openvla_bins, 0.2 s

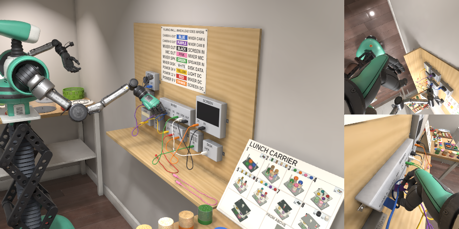R -56 -6 1904, 43 72 54, 57 25 -78, 7, tips 15 31 107, 18 62 110, 6 45 63, -10 43 56, -22 42 51. L -620 -322 2299, 78 36 -51, 6 -85 -52, 20, tips 15 -29 124, 21 -64 125, 4 -65 125, -12 -65 122, -28 -67 109. Base. Camera 737, 1 -96 -28

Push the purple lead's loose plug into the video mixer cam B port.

128 128 128 128 128 128 0 128 128 128 128 128 128 128 128 128 128 128 128 128 128 128 128 128 128 128 128 128 54 128 128 128 128 128 128 128 128 128 128 128 128 128 128 128 128 128 128
